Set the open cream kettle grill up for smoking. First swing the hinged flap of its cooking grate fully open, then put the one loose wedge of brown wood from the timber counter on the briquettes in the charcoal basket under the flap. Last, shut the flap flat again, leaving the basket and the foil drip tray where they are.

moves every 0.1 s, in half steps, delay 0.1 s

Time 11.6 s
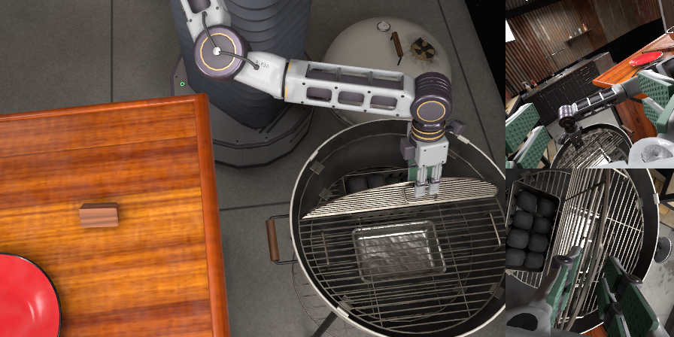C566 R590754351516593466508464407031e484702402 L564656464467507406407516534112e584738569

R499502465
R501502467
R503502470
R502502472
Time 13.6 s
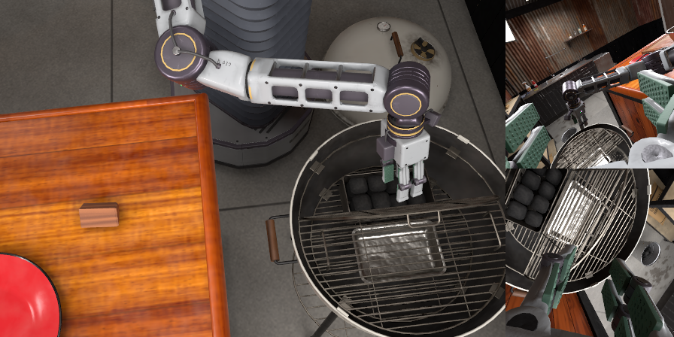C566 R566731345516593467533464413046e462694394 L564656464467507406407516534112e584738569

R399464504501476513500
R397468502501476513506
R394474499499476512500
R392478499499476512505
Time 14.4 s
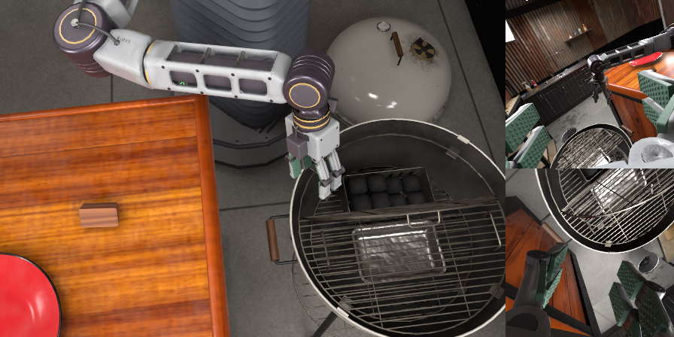C566 R521721343511594469567470433065e421678396 L564656464467507406407516534112e584738569

R393484495501478513500
R394484497501476513505
R394482497500476510500
R395482495498476510506
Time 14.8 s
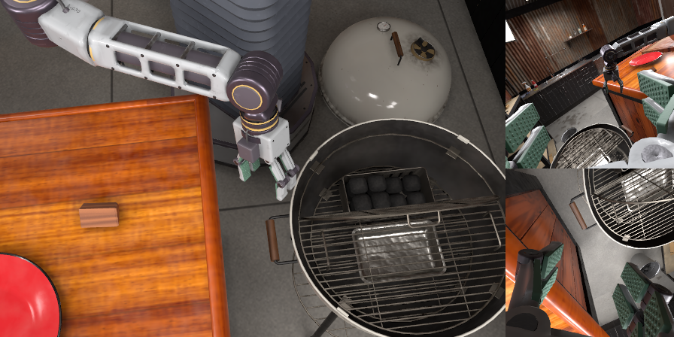C566 R498718342509595470580476446075e403663405 L564656464467507406407516534112e584738569

R394482497499476512500
R394484497499478512505
R395484495499478512500
R397482496500476510505e464454553
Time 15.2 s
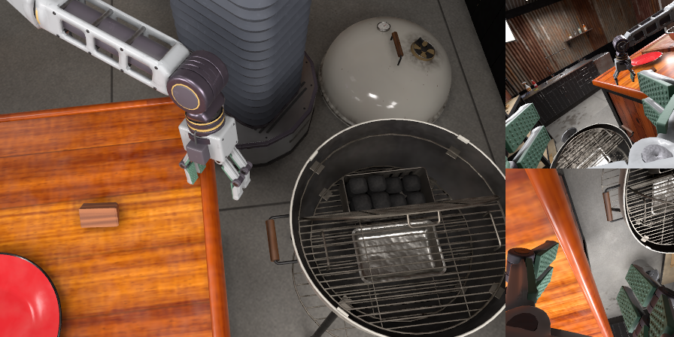C566 R475716340506595470591482462085e392648418 L564656464467507406407516534112e584738569

R397482496500476510500e466462554
R395482495497476512505e470466553
R397482496497478512500
R396484498500478510506
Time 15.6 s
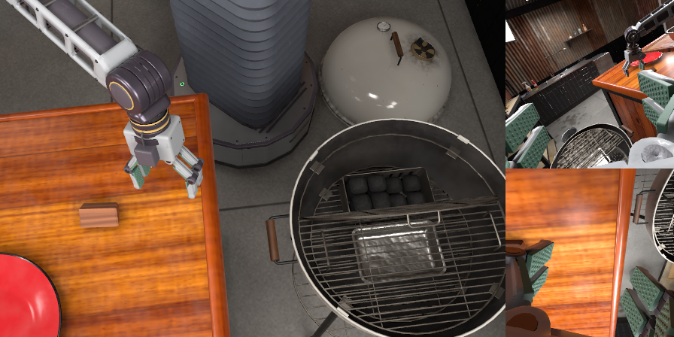C566 R452713338504595470597489479094e384640430 L564656464467507406407516534112e584738569

R397482496500476510500
R397484496497476512504
R411486497498480510500
R427486498498484508500
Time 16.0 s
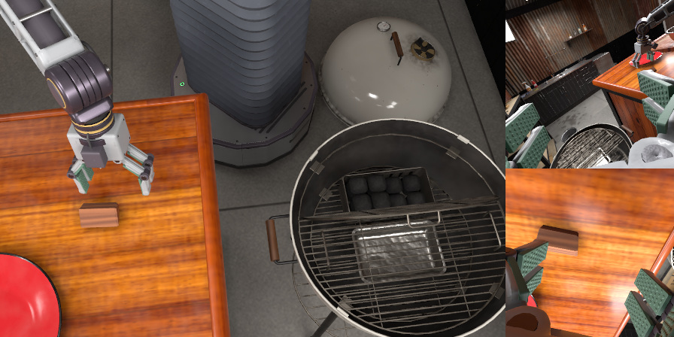C566 R430710337502595469600496496103e380635440 L564656464467507406407516534112e584738569

R447488499499488506500e493502515
R461490500499492506500e494506509
R481494502
R493496503
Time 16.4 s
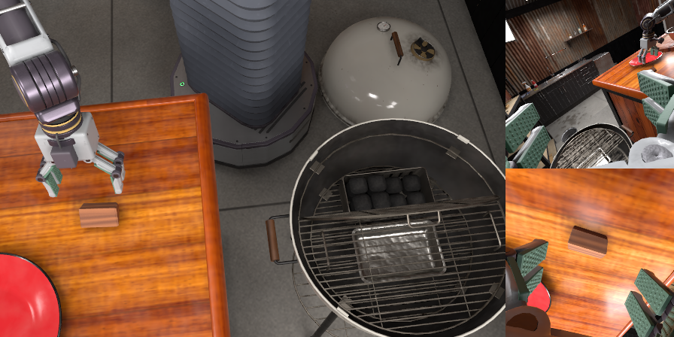C566 R421709336501595469600500503103e378636444 L564656464467507406407516534112e584738569

hold
hold
hold
hold
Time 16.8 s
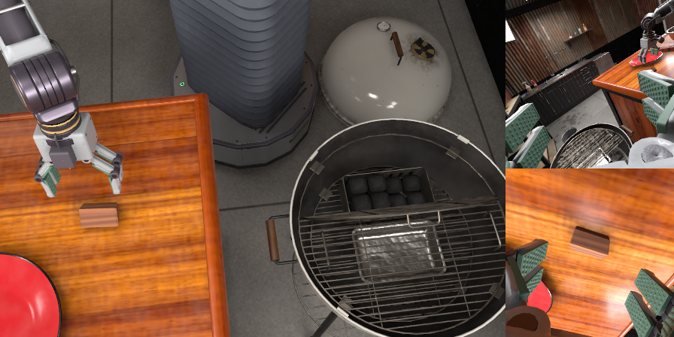C566 R421709336501595469600500503103e378636444 L564656464467507406407516534112e584738569

R501496504
hold
hold
R499496504
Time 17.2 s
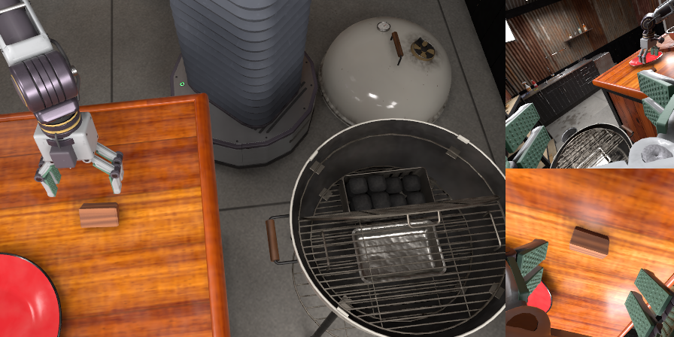C566 R421709336501595469600500503103e378636444 L564656464467507406407516534112e584738569

hold
R499498504
R498510502
R496528501500502500493
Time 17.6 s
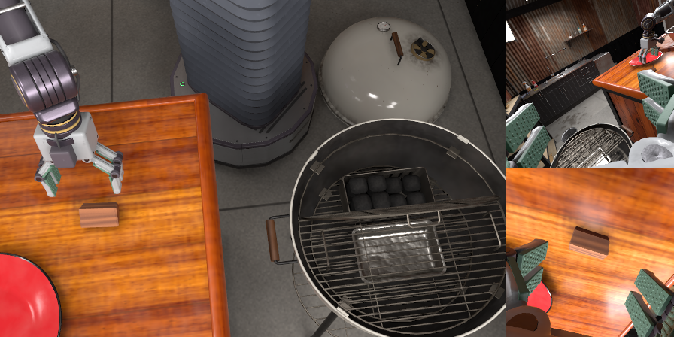C566 R421710336501595469600500503103e378636443 L564656464467507406407516534112e584738569

R497548497
R497560493500504500491
R498560491
R498552491
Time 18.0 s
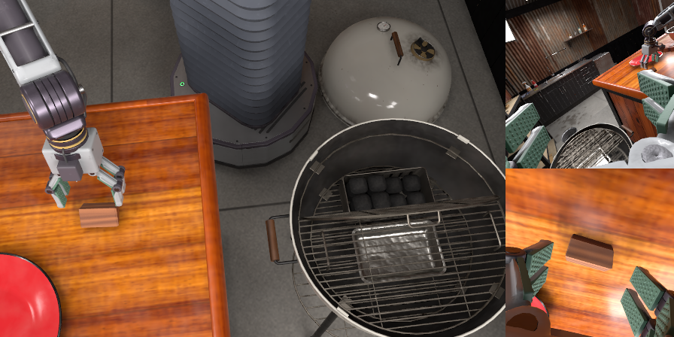C566 R420723334500595469600500500094e380638439 L564656464467507406407516534112e584738569

R498542491
R497532493
R498522498
R500514498
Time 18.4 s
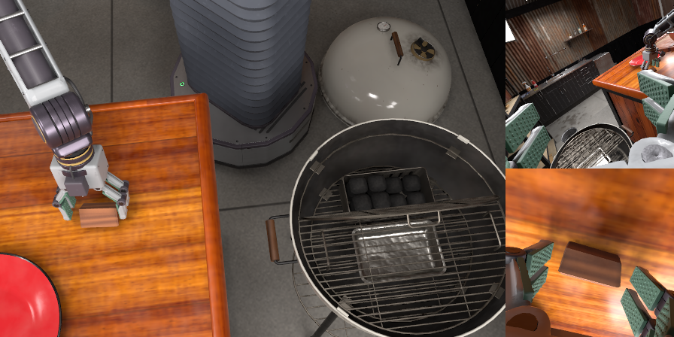C566 R420731332500595469600500500094e381640435 L564656464467507406407516534112e584738569

R500506500
hold
hold
R500494502500500500466
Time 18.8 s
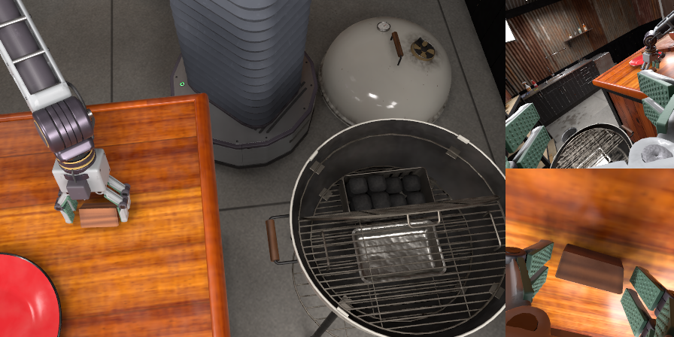C566 R420732331500595469600500500094e381640435 L564656464467507406407516534112e584738569

hold
hold
hold
hold
